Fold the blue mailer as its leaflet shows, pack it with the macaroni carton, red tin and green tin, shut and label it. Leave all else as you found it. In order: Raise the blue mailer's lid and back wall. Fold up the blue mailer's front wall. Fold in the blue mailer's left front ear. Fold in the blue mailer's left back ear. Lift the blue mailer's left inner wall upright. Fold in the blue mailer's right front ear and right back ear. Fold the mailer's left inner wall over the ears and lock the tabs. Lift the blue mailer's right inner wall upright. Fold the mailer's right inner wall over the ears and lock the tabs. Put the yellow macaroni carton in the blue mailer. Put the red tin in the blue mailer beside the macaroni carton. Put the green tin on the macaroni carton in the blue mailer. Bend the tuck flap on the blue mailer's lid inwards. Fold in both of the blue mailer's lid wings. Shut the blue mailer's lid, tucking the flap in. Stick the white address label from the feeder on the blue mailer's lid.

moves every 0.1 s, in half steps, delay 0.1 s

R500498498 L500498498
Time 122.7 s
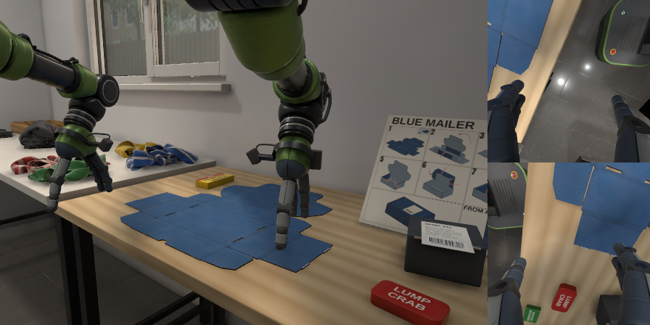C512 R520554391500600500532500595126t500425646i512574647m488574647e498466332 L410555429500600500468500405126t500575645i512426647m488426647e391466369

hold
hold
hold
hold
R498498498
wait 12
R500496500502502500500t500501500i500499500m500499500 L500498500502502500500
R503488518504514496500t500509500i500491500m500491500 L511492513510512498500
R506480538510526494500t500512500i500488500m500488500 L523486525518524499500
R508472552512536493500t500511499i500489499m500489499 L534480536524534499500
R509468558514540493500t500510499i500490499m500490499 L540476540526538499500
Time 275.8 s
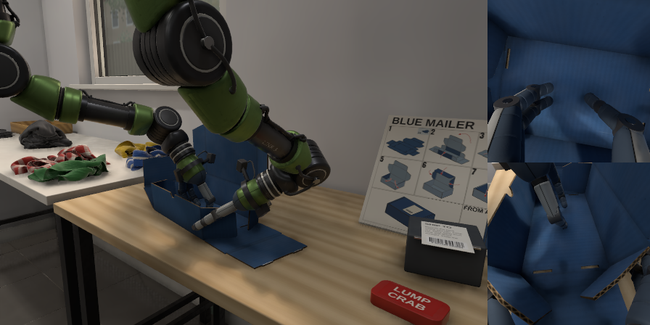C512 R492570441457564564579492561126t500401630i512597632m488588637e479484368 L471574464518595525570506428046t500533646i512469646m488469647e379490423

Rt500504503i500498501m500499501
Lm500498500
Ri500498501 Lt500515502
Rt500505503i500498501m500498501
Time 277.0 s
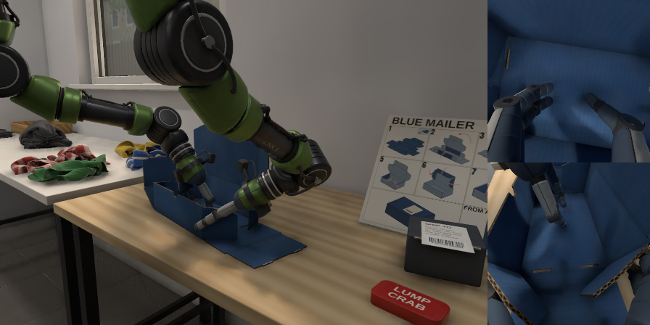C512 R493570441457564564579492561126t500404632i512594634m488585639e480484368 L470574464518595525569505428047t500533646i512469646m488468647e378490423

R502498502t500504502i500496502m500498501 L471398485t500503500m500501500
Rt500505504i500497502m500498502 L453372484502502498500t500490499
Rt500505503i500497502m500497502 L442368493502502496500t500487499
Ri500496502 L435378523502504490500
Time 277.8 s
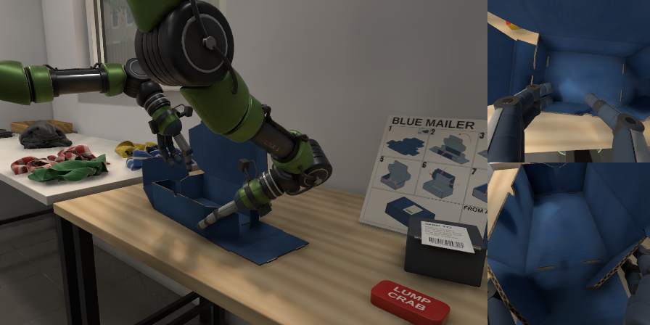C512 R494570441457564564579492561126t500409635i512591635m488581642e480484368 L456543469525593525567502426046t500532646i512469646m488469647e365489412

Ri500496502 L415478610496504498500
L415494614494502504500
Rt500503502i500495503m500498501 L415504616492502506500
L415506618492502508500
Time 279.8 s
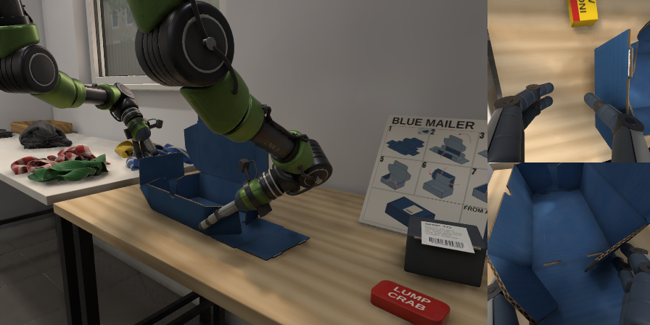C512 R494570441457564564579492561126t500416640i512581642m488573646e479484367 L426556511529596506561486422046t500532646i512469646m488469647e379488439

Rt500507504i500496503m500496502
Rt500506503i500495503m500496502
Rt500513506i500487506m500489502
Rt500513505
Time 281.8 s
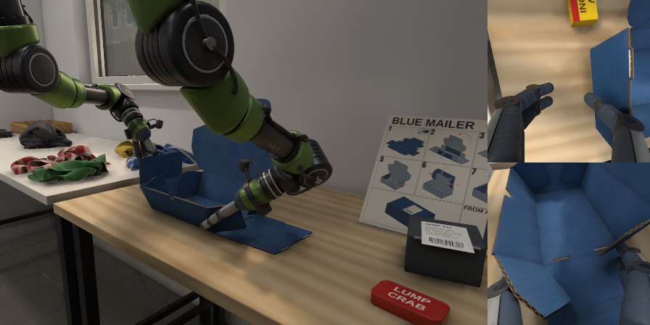C512 R494570441457564564579492561126t500422644i512577645m488577645e479484367 L426557511529596506561486422046t500532646i512469646m488469647e379488439

hold
hold
hold
R509496482496504498500t500492495i500508495m500508495 L494470506t500495500i500505500m500506500
R519492469492508496500t500484489i500516489m500516489 L487442511504502500500
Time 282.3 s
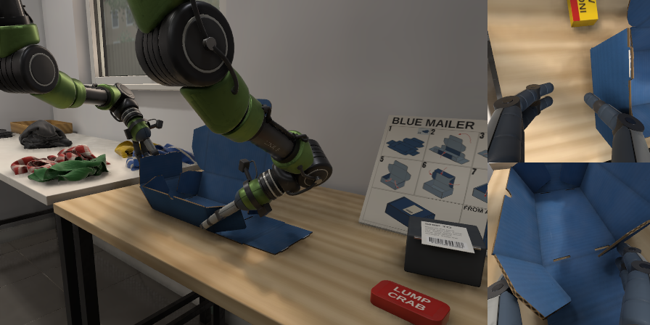C512 R494570441457564564579492561126t500421643i512578645m488578645e479484367 L426557511529596506561486422046t500532646i512469646m488469647e379488439

R524490459484516491500i500515490 L490422508514506505500t500495500m500506500
R520488461477524487500t500491493i500510493m500510493 L496422492526510511500t500496500i500505500m500505500
R514488463471530483500t500496497 L507428480535512516500t500492498i500506499m500507498
R509488468471530483500 L511432472541514516500t500498500i500502500m500502500
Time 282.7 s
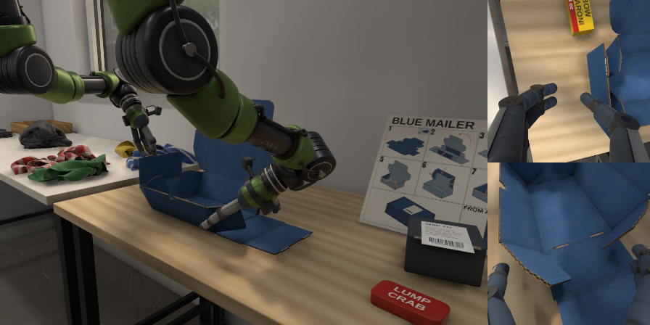C512 R498569436467572561584493553126t500406633i512593634m488593634e475486362 L425545512526596513559495419032t500525645i512476646m488476647e379488436

R507490476479522487500 L518440465542520512500t500492498i500505499m500506498
R505494488 L520450455538526510500t500502501i500499501m500498501
L527466439530534503500
L531480427522540499500m500497501
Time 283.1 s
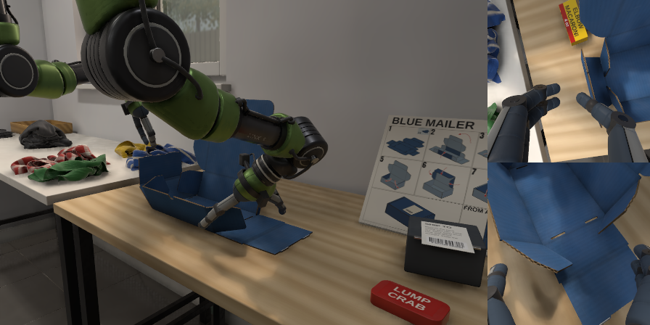C512 R499568432479581555590493544126t500404632i512594634m488594634e467488355 L428535506521592532549519415025t500521645i512478646m488479646e377490425

L536490418516544497500
L536494414514546495500
L536498412512546495500
L536500412512546495500
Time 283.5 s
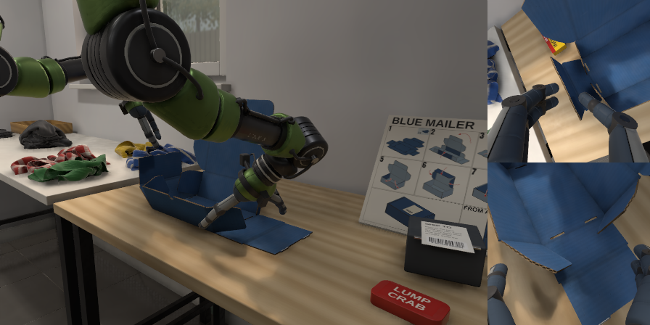C512 R499568432479581555590493544126t500404632i512594634m488594634e467489355 L433534495529589535530527408030t500524646i512477647m488477647e372490415

L536508414510548496500
L534516415508548498500
L530524419506548500500
L528532419506548502500
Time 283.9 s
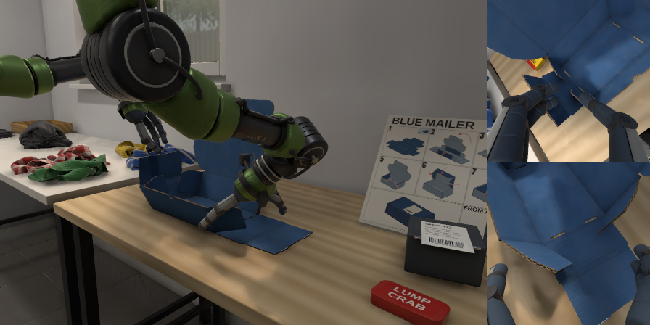C512 R499568432479581555590493544126t500404632i512594634m488594634e467488355 L440535479541586530502533406030t500524646i512477647m488477647e367489409

L526536421506548504500
L526538419506548504500
L526538419504548504500
L526538419504548504500
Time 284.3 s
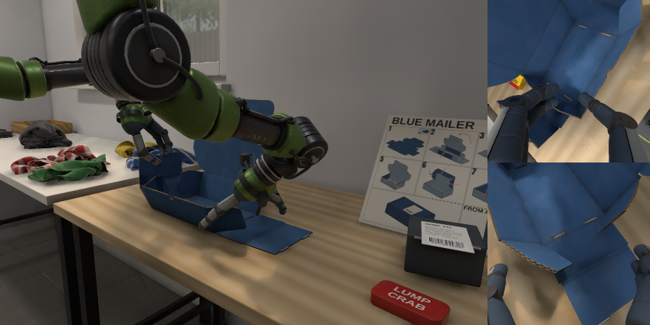C512 R499568432479581555590493544126t500404632i512594634m488594634e467488355 L445541466546586521475536410030t500524646i512477647m488477647e363488408

L528536421504548504500
L527538423504548504500
L531546429504544502500
L535556440504538502500
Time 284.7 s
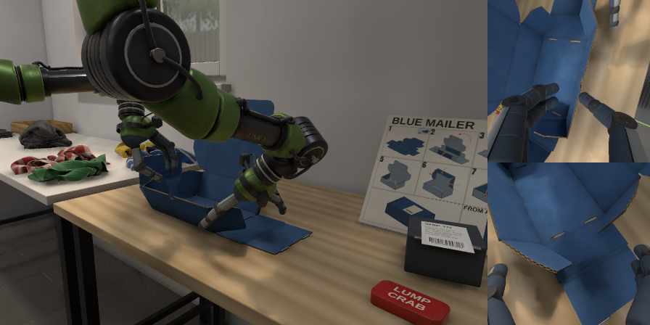C512 R499568432479581555590493544126t500404632i512594634m488594634e467488355 L450548453549587510451537421030t500524646i512477647m488477647e361488410

L538562460502526502500
L537564482
L536564496
L534562502
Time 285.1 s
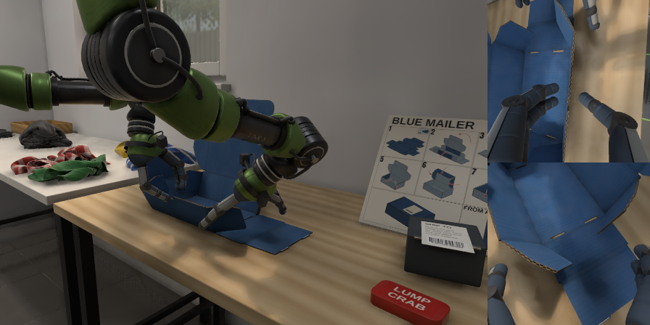C512 R499568432479581555590493544126t500404632i512594634m488594634e467488355 L456558446549587505440537430030t500524646i512477647m488477647e364489415

L524544501
hold
hold
hold
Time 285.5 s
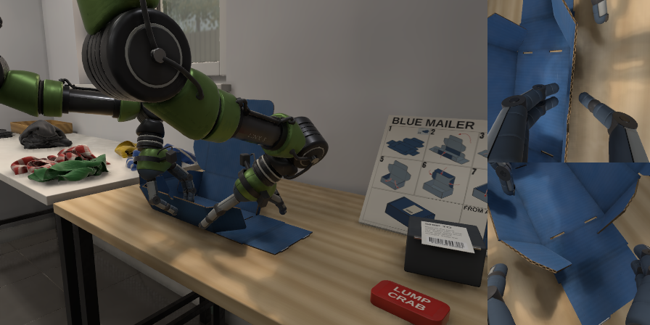C512 R499568432479581555590493544126t500404632i512594634m488594634e467489355 L460565447548587504439537430030t500524646i512477647m488477647e369490418

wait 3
R498500498
hold
hold
R498498498 Lt500495500i500506500m500505500
hold
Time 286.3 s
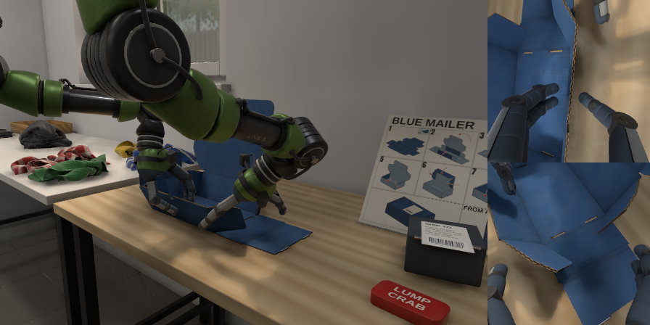C512 R499568432479581555590493544126t500404632i512594634m488594634e467489355 L460565447549587504440537430030t500524646i512477647m488477647e369490418

Lt500495500i500506500m500505500
Lt500495500i500506500m500505500
Lt500495500i500506500m500505500
Lt500495500i500506500m500505500
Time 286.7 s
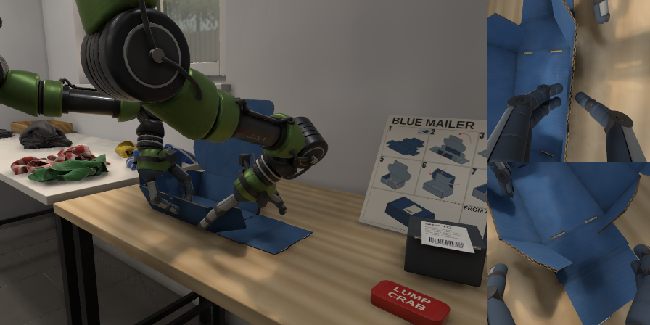C512 R499568432479581555590493544126t500404632i512594634m488594634e467489355 L460565447549587504440537430018t500518646i512484647m488483647e369490418

Lt500495500i500506500m500506500
Lt500495500i500506500m500506500
Lt500495500i500506500m500506500
Lt500495500i500505500m500506500
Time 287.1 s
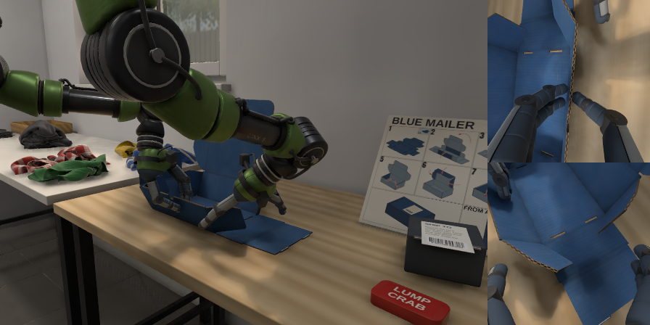C512 R499568432479581555590493544126t500404632i512594634m488594634e467489355 L460565447549587504440537430005t500512646i512491647m488489647e369490418

Lt500499499i500502499m500501499
Lt500492496i500507496m500506497
Lt500484491i500513493m500511494
Lt500480489i500517492m500515493
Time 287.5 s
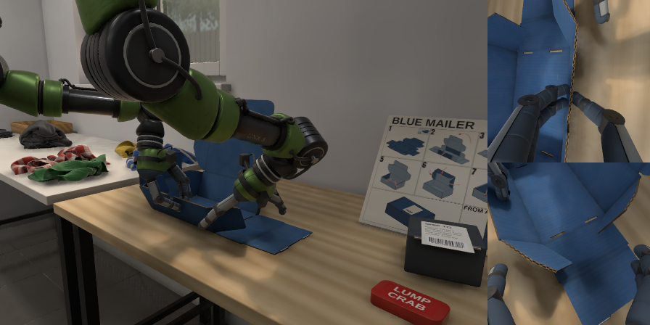C512 R499568432479581555590493544126t500404632i512594634m488594634e467489355 L460565447549587504440537429000t500510645i512493647m488493646e369490418

Li500516492
hold
R498498498 L498500498
R496498492500502500500 L498500494
R495500484500504500500 L497500488500502500500
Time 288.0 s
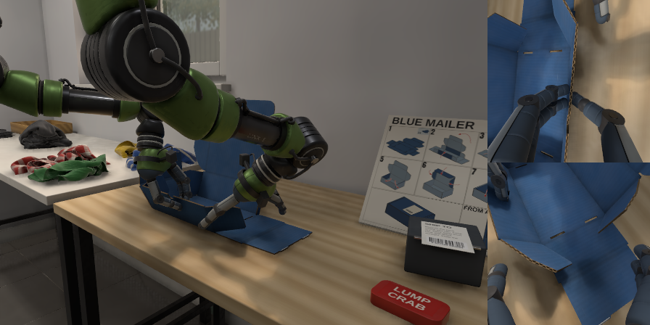C512 R499568432479581555590493544126t500404632i512594634m488594634e467489355 L460565447549587504440537429000t500508644i512494646m488494646e369490418

R487500473500508500500 L493498482500506500500
R482500465500510500500 L487498475500510500500
R474498457500512500500 L481498473500512500500
R472498455500512500500 L479500473500514500500
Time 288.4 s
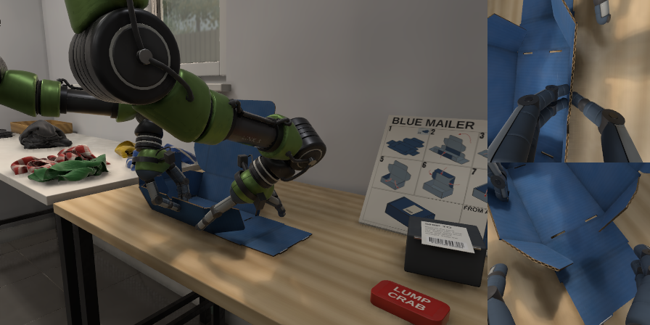C512 R498568429481581556591493541126t500404632i512594634m488594634e463489352 L460565445549587504438537431000t500508644i512494646m488494646e368490417

R474498461500510500500 L481500477500512500500
R479498469500508500500 L487500481500510500500
R487500481 L491502488
L496506494
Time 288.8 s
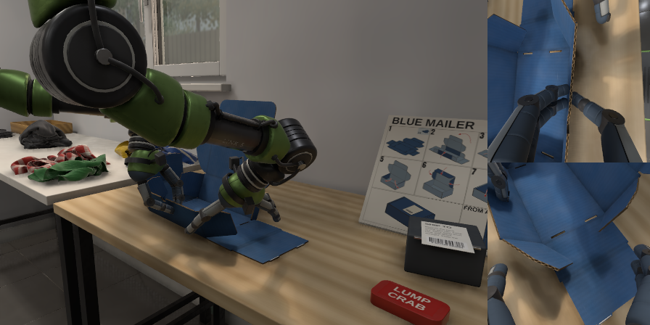C512 R494568422485581557593493535126t500404632i512594634m488594634e456490346 L457565440549587500433537435000t500508644i512494646m488494646e365489416

L502504502496502506500
L510500508489500512500
L515498515485500515500
L519496517483500517500
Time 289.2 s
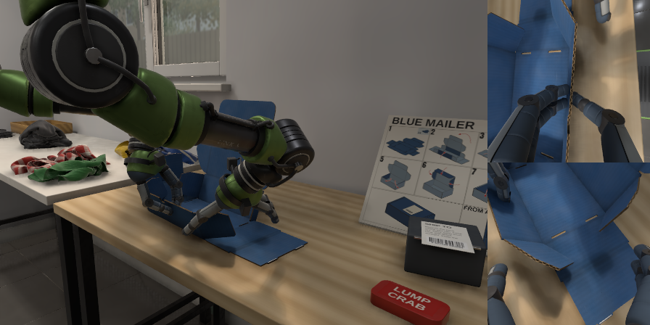C512 R493568421485581557594493534126t500404632i512594634m488594634e455490345 L457565440547588497432534436000t500508644i512494646m488494646e367489417

L517498517485500515500
L515498517489500512500
L512500511494500508500
L506502506
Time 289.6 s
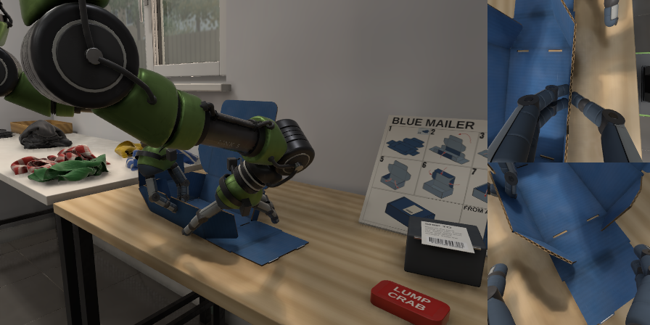C512 R493568421485581557594493534126t500404632i512594634m488594634e455490345 L459565442539591490429523433000t500508644i512494646m488494646e375490421

L502502502
hold
hold
hold
R508500510500494500500 L500506500
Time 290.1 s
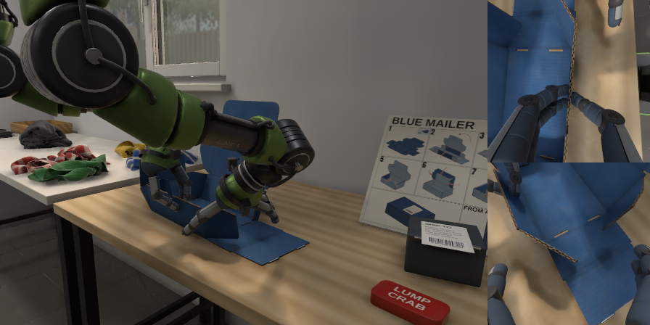C512 R493568421485581557594493534126t500404632i512594634m488594634e455490345 L460564443538592488429521433000t500508644i512494646m488494646e377490422

R515500523500488500500 L500510500
R521500531500482500500 L502510502
R522500535500480500500 L506510504
R524500535500480500500 L508510508498500502500
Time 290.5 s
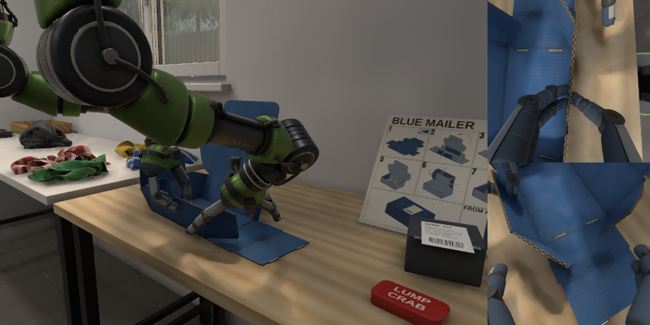C512 R495568423482581556592493539126t500404632i512594634m488594634e459490348 L460565443538592488429521433000t500508644i512494646m488494646e378490422

R524500535500480500500 L510510508496500504500
R525500533500480500500 L508510508496500506500t500483492i500517492m500513494
R523500531500482500500 L508510508496500506500
R515500523500486500500 Lt500482491i500516492m500514493
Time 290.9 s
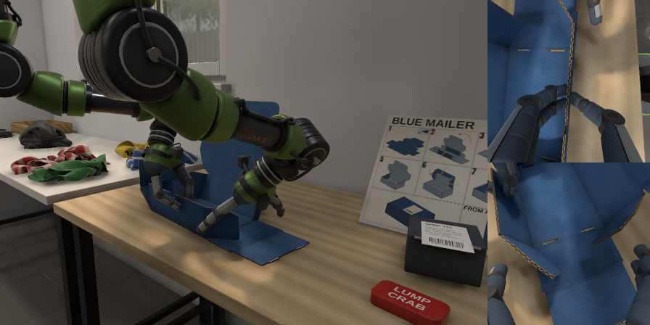C512 R499568429476581554587493549126t500404632i512594634m488594634e468488356 L461565444537592487428519433000t500508644i512493646m488494646e380490423

R507500512
hold
hold
hold
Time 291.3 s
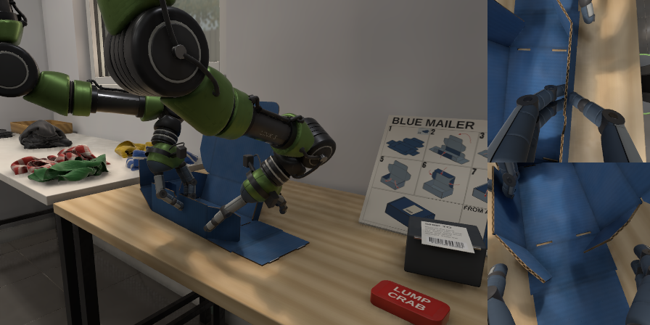C512 R501568432472581552583493555126t500404632i512594634m488594634e472487360 L462565445535592485428517432000t500507644i512493646m488494645e382490424

R513500525500486502500
R522504549500474504500
R515506565502462510500
R493508558501460512500
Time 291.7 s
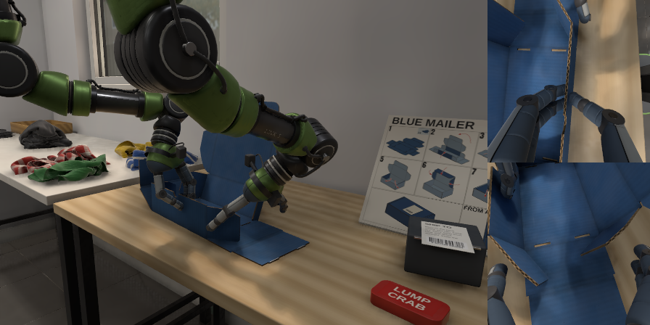C512 R502568435469580551580494559126t500404632i512594634m488594634e477485365 L462564445535592486428517432000t500507643i512493646m488494645e382490424

R474508537501468514500
R461506518503480514500
R456506496503492514500
R456506488503502512500
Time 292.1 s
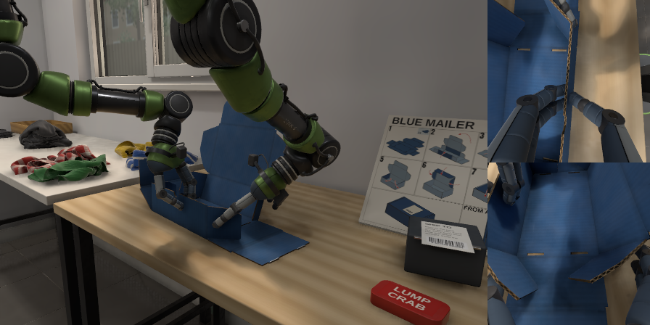C512 R500570443453577544568499574126t500404632i512594634m488594634e489476380 L462565445535592485428517432000t500507643i512493646m488494645e382490424

R460504492502514508500
R466502500502524504500t500502501i500498501m500499500
R476500505500520502500t500505503i500495503m500497502
Rt500508505i500493505m500494504
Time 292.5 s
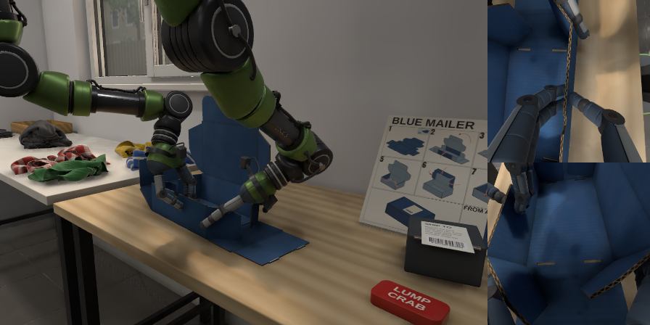C512 R493571442452573548572501570126t500405632i512595633m488594634e485479376 L462565445535592486428517432000t500507643i512493646m488494645e382490424

Rt500504502i500495503m500497502
Rt500503502i500493504m500496502
Rt500501500m500498500
Rt500500501i500495503m500500499
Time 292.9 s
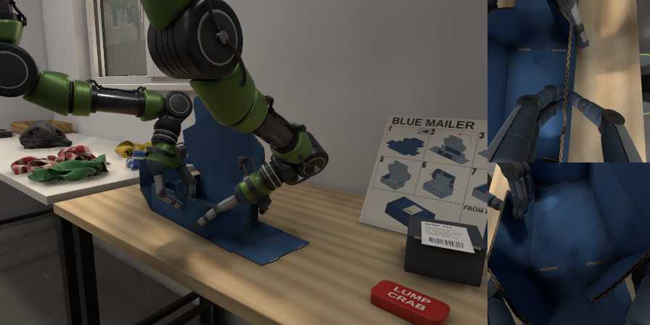C512 R492571442454573551575502566126t500409635i512594634m488589637e482481374 L462565445535592486428517432000t500507643i512493646m488494645e382490424

Rm500501501
Rt500501501i500497502m500499503
Rm500500502
Rm500504499
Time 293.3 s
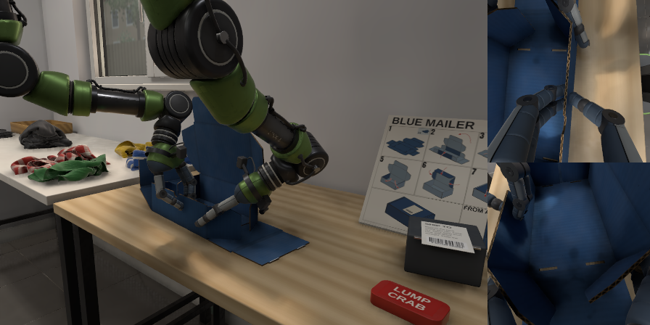C512 R492570442454573551575501566126t500407634i512593634m488590637e482481374 L462565445535592486428517432000t500507643i512493646m488494645e382490424

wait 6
L498508498t500491496i500509497m500507497
L498504498t500499500i500501500m500501500
L498502498t500502500i500499500m500499500
Lt500503500i500498500m500498500
L498500500t500504500i500497500m500497500
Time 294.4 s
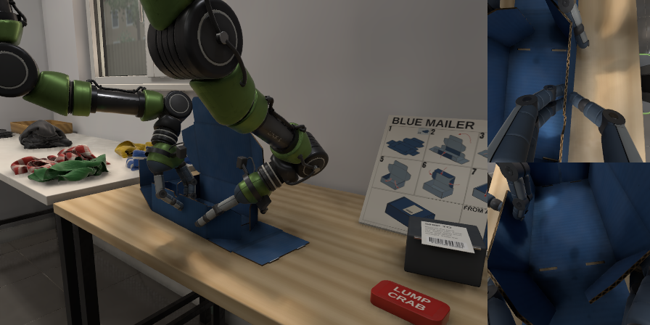C512 R492571442454573551575502566126t500408634i512593634m488594636e482481374 L462564445535593486428517432000t500508644i512491647m488492646e381490424

L498492498502500498500t500509501i500491500m500491500
L496462496511500488500t500518501i500483499m500482500
L492430494519498479500t500524502i500477500m500476501
L484408501523492473500t500519501i500480500m500479501
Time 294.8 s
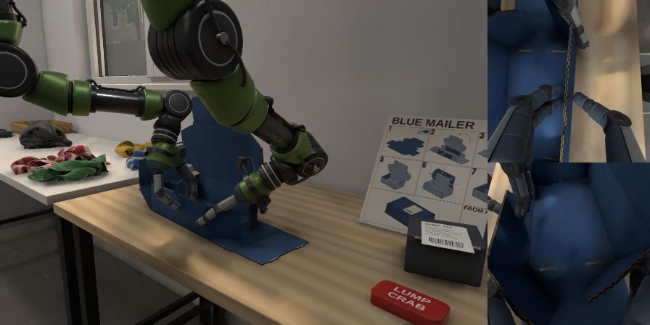C512 R492571442454573550575502566126t500408634i512593634m488594636e482481374 L462564445535592486428517433012t500515644i512485647m488487646e380490424

L477406511519484473500i500488500
L471426529509472480500t500505500
L466448541499462486500
L464462548490458490500
